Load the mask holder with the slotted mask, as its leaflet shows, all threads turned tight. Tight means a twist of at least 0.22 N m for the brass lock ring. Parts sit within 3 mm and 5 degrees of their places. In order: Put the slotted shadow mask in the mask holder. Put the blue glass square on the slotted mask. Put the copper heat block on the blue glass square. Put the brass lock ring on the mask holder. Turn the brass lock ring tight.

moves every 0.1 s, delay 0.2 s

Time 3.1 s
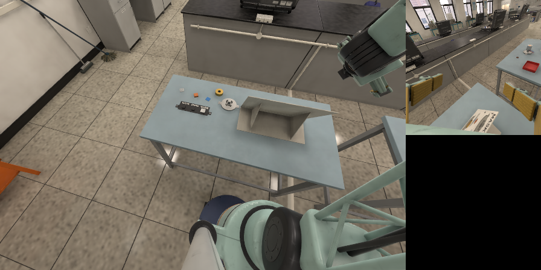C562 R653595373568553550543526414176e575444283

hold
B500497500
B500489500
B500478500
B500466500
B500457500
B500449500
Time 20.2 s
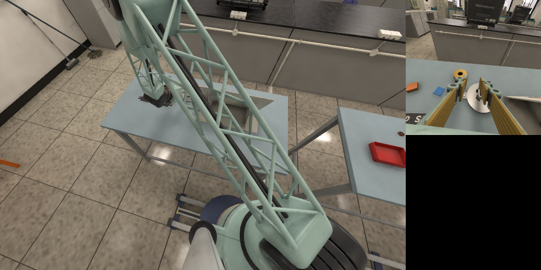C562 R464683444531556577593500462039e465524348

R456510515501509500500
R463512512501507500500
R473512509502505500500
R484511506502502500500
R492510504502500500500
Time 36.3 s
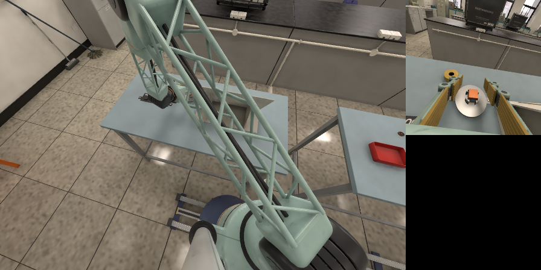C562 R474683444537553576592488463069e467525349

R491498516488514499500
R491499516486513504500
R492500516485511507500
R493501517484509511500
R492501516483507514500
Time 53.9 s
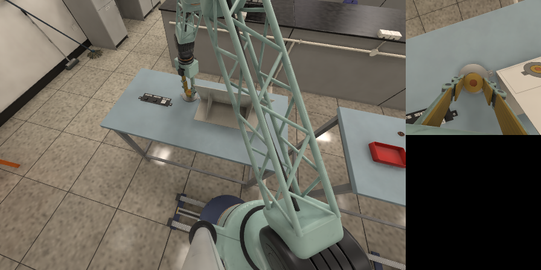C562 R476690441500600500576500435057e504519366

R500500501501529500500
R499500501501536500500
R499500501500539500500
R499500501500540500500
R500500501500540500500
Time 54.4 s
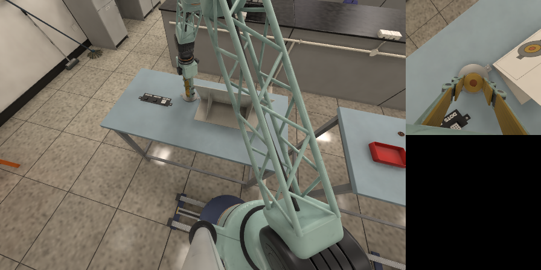C562 R476690441500600500544500410056e504519366

R499500501500540500500
R499500501500540500500
R499500501500539500500
R499500501500540500500
R499500501500540500500
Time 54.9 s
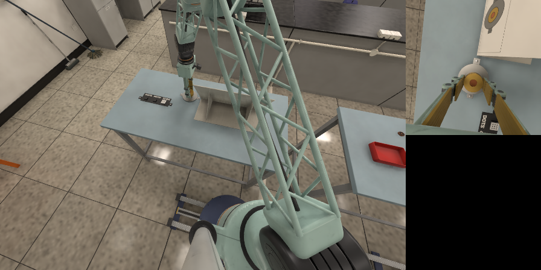C562 R476690441500600500470500405056e504519366

R499500501500540500500
R499500501500540500500
R499500501500540500500
R500500501500540500500
R500500501500540500500
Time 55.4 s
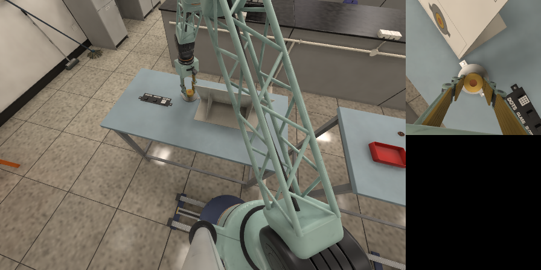C562 R476690441500600500413500451056e504519366

R499500501500540500500
R499500501500540500500
R499500501500540500500
R500500501500540500500
R500500501500540500500
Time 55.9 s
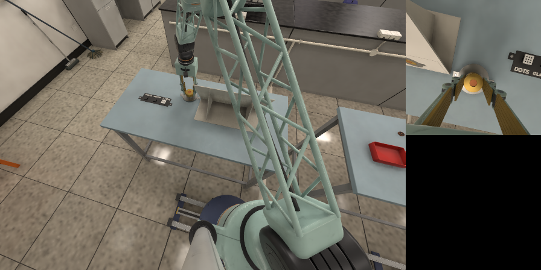C562 R476691441500600500403500525056e504519366

R500500501500539500500
R500500501500539500500
R500500501500539500500
R500500501500540500500
R500500501500540500500
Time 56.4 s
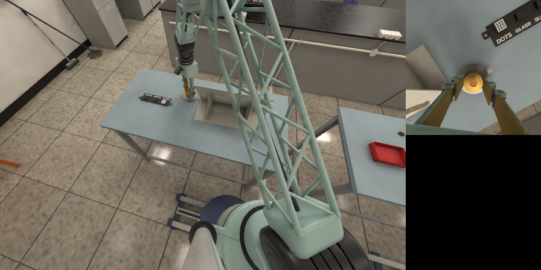C562 R476691441500600500446500584056e504519366

R500500501500540500500
R500500501500539500500
R500500501500539500500
R500500501500539500500
R500500501500539500500
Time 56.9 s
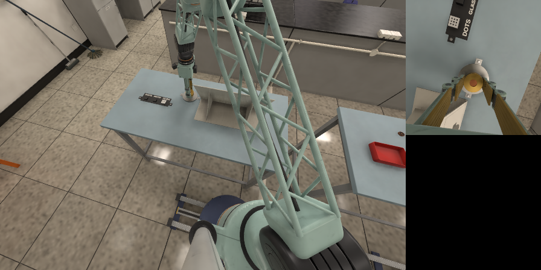C562 R476691441500600500520500598056e504519366

R500500501500535500500
R500500501500529500500
R500500501500517500500
hold
hold
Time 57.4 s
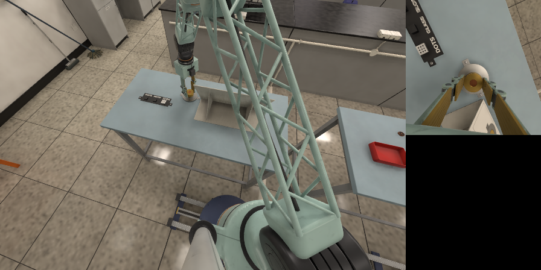C562 R476691441500600500577500564056e504519366

R500500500500500500500
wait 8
R500500500500500500510
hold
hold
hold
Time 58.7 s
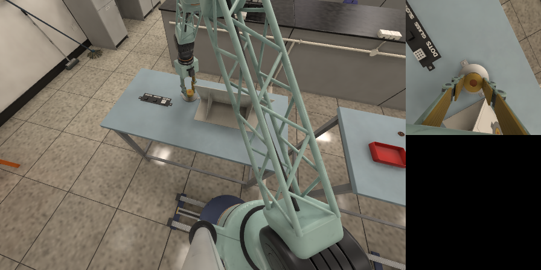C562 R476691441500600500580500560056e504519366

R500500500500494500500
R500500500500483500500
R500500501500472500500
R500500501500465500500
R500500500500462500500
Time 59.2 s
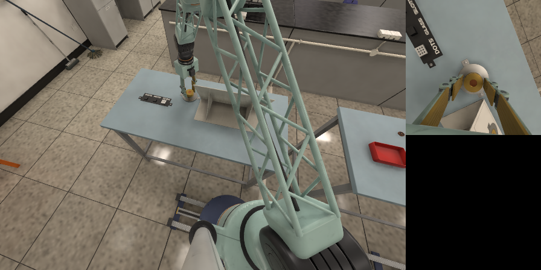C562 R476691441500600500572500569067e504519366

R500500499500460500500
R500499500500460500500
R500500500500461500500
R500500500500461500500
R500500500500461500500
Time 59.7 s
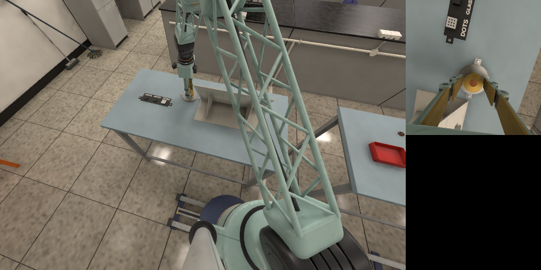C562 R476691441500600500509500600067e504519366

R500500501500461500500
R500500500500461500500
R500500500499460500500
R500500500500460500500
R500500500500461500500
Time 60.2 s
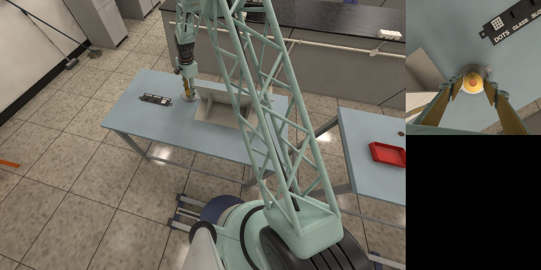C562 R476691441500600500438500579067e504519366

R500500499500461500500
R500500500500461500500
R500500500500461500500
R500500500500461500500
R500500501500461500500
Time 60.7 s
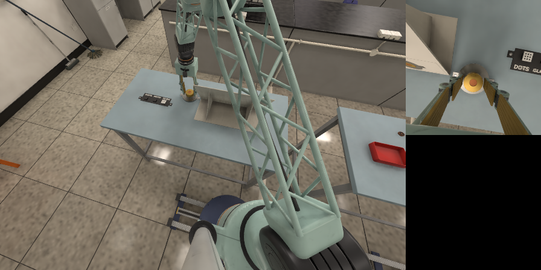C562 R476691441500600500401500514067e504519366

R500500500500461500500
R500500500500460500500
R500500500500460500500
R500500500500461500500
R500500500500461500500
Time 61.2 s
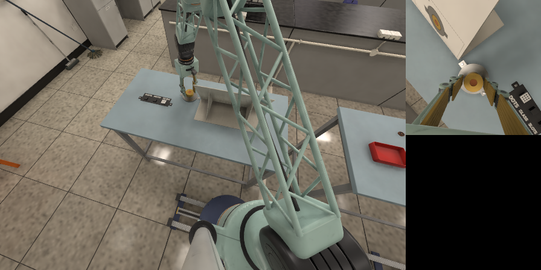C562 R476691441500600500418500443067e504519366

R500500500500461500500
R500500500500461500500
R500500500500461500500
R500500500500461500500
R500500500500460500500
